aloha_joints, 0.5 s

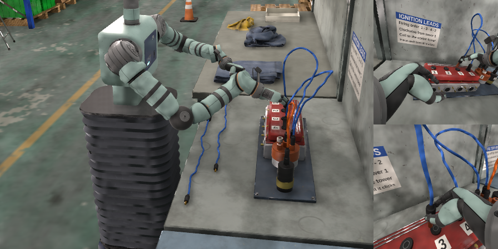R joints 44 13 -31 86 13 -76 133, 635 -37 1000, 56 56 -60, 71 -71 0, 8, tips 16 24 104, 15 52 106, 6 37 53. L joints 15 61 -27 126 50 -39 99, 438 160 1003, 15 -82 -55, -98 -17 0, 14, tips 12 -21 104, 13 -58 105, 5 -36 62. Torso joints 311. Base. Camera 573 -1705 1729, -18 88 -45, 98 18 -4
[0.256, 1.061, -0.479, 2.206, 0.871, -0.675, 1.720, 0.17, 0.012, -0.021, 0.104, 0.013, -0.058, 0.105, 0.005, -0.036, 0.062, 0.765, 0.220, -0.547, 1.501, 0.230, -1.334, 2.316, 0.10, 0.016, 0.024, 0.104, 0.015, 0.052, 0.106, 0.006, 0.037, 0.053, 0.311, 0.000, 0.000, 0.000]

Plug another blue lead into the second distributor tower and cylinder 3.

[0.256, 1.061, -0.479, 2.206, 0.871, -0.675, 1.720, 0.17, 0.012, -0.021, 0.104, 0.012, -0.058, 0.105, 0.005, -0.037, 0.062, 0.732, 0.245, -0.542, 1.534, 0.233, -1.321, 2.305, 0.00, 0.017, 0.046, 0.097, 0.017, 0.032, 0.098, 0.006, 0.038, 0.053, 0.311, 0.000, 0.000, 0.000]
